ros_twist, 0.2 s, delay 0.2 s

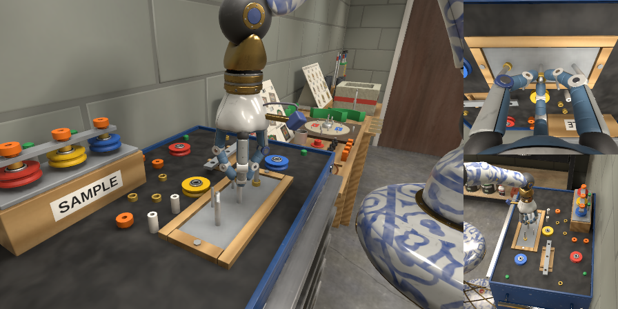R 428 194 67, 0 0 -100, 50 87 0, 14, tips 0 -14 147, 13 8 146, -14 8 146. Base. Camera 234 569 295, 45 -79 -41, -87 -50 1

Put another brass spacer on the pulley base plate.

twist: {linear: {x: 0.000, y: 0.000, z: -0.068}, angular: {x: 0.00, y: 0.00, z: 0.00}}
gripper: {position: 0.000}
thumb: {thumb_x: 0.000, thumb_y: 0.000, thumb_z: 0.000}
index: {index_x: 0.000, index_y: 0.000, index_z: 0.000}
middle: {middle_x: 0.000, middle_y: 0.000, middle_z: 0.000}
cmd_vel: {linear: {x: 0.000, y: 0.000}, angular: {z: 0.00}}
